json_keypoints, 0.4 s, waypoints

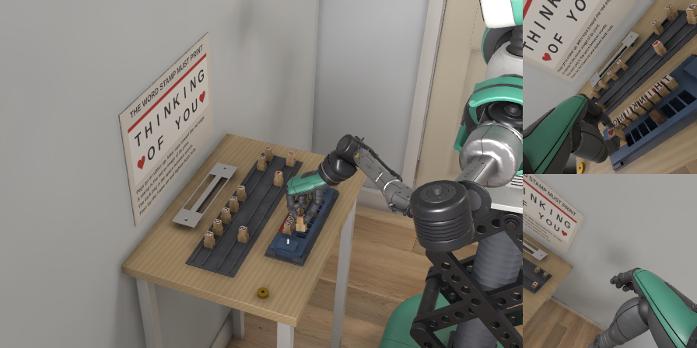R 441 -179 1278, 0 0 -100, 100 0 0, 96, tips 15 -12 123, 21 106 124, 4 106 125, -13 107 122, -28 104 102. L 415 288 918, 0 18 -98, -100 0 0, 3, tips 15 -34 124, 16 -60 125, 7 -44 63, -10 -42 57, -22 -42 51. Base. Camera 45 1426 1939, 30 -74 -60, -92 -38 0
{"right": {"points": [440.7, -179.1, 1397.9, 382.8, -179.0, 1277.9, 498.8, -178.8, 1278.0], "thumb": [15.0, -12.0, 123.1], "index": [21.1, 105.6, 124.2], "middle": [4.0, 106.3, 125.3], "ring": [-12.5, 106.7, 121.6], "little": [-28.1, 104.4, 102.2]}, "left": {"points": [414.5, 266.4, 1035.8, 403.1, 287.7, 917.7, 426.5, 287.6, 917.7], "thumb": [15.2, -33.9, 123.9], "index": [15.8, -60.2, 124.9], "middle": [6.9, -44.5, 63.4], "ring": [-9.7, -41.8, 56.5], "little": [-21.8, -41.7, 51.3]}, "base": [0.0, 0.0, 0.000]}

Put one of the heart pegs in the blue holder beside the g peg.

{"right": {"points": [441.5, -179.1, 1397.7, 383.6, -178.9, 1277.6, 499.6, -178.8, 1277.7]}, "left": {"points": [414.7, 265.7, 1023.4, 403.9, 287.4, 905.5, 423.9, 287.3, 905.3], "thumb": [16.2, -44.3, 120.8], "index": [17.2, -51.2, 122.0], "middle": [6.9, -44.7, 62.6], "ring": [-10.7, -42.8, 55.5], "little": [-21.4, -41.3, 51.8]}, "base": [-0.2, 0.0, 0.000]}
